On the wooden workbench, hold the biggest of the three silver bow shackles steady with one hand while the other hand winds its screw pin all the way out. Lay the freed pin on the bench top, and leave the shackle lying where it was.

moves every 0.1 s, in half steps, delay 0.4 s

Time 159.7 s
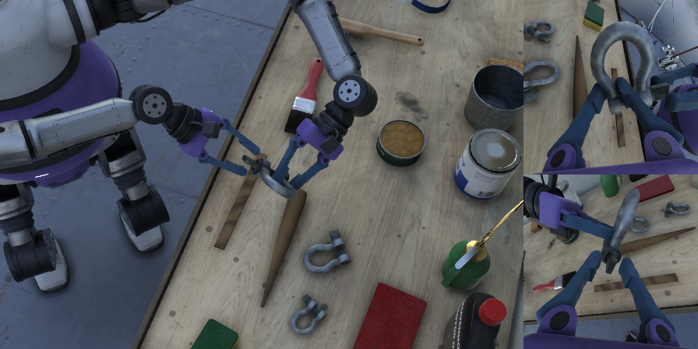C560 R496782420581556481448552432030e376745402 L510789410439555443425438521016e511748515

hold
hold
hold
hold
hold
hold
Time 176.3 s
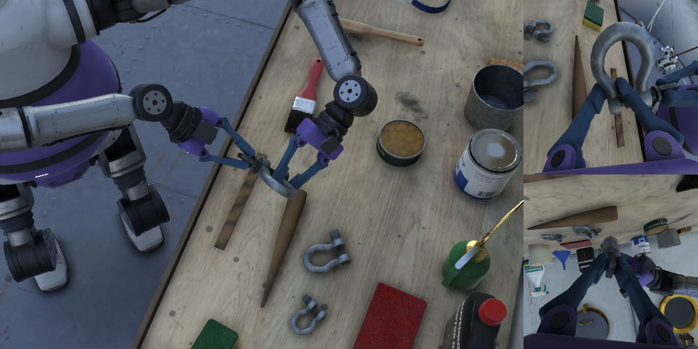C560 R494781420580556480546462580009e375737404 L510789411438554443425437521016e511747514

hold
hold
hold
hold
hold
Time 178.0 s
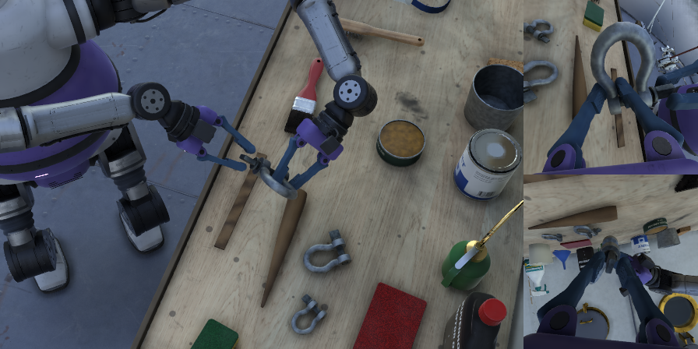C560 R494781420581556481546462580021e375736404 L510789410439555443425437521016e511747515

Re503508500
hold
R498500499500500500480
hold
hold
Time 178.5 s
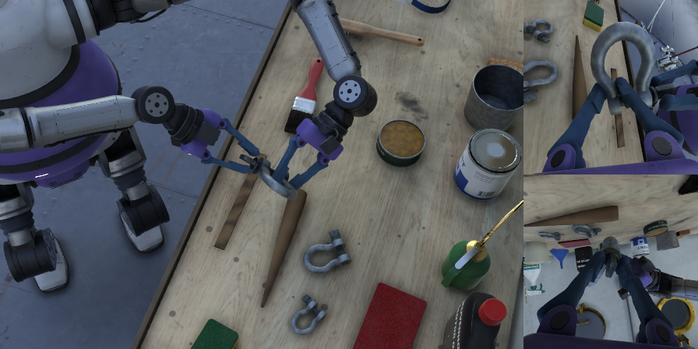C560 R495782420580556481545464582021e376738405 L510789411439554443425437521016e511747515

hold
hold
hold
hold
hold
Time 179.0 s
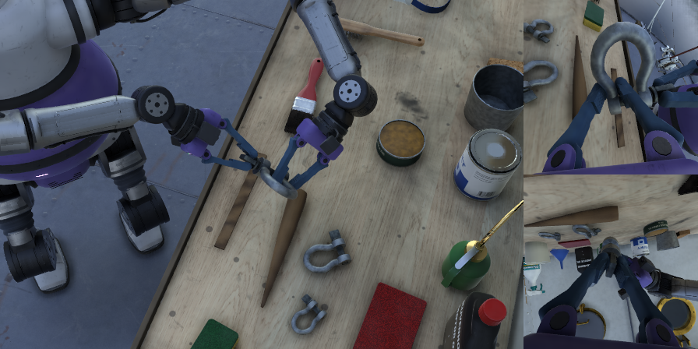C560 R495782420580556481545464582009e376738404 L510789411439554443425437521016e511747515

hold
R496496502
R493496503
R493494503
R492494504
R492492504
R490492503 L502498501500500500500
R492494501 L500496500
R494494501
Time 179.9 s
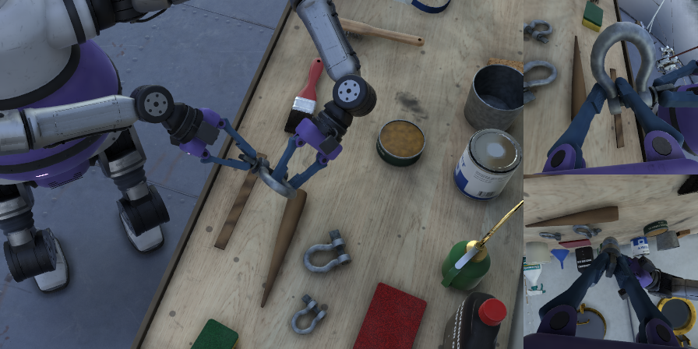C560 R495781420580556481545464582009e375738404 L509789411438554443425437521016e511747515

hold
hold
hold
R490492503
R478484507
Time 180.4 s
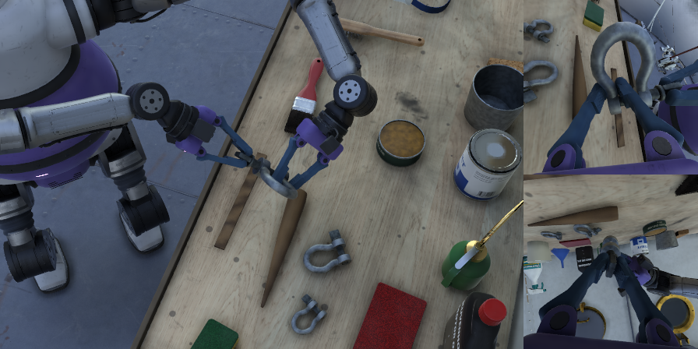C560 R493780420580556481545464582009e374736403 L510789410439555443425437520016e511747514

R467476509
R461474510
R461472510
R460472508503500500500
R451476500518506495500
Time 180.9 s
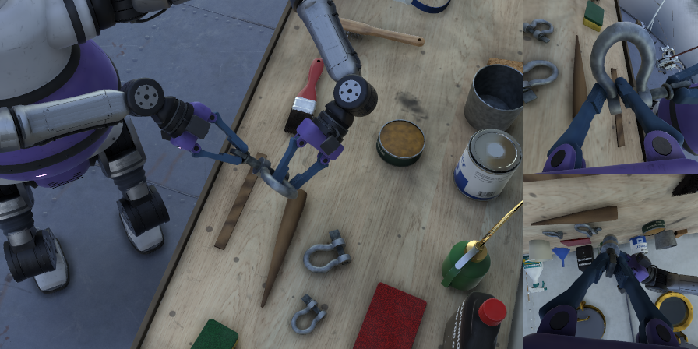C560 R489777422580556481545464582009e372734401 L510789411439555443425437521016e511747514

R446486486539516493500
R454506461566526493500
R469526439589536492500
R488542423598540493500
R501550418597540497500
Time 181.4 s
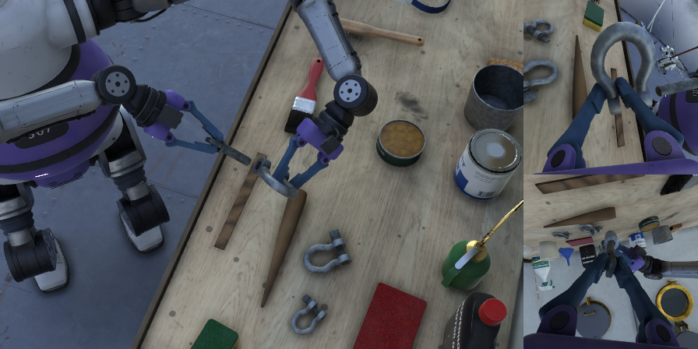C560 R476771422581556484548452573009e361730393 L510789411439555443425437520016e511747514

R505552416598542503500
R505552416597542507500
R506554414596542513500
R507554417595540518500
R507552431594540522500
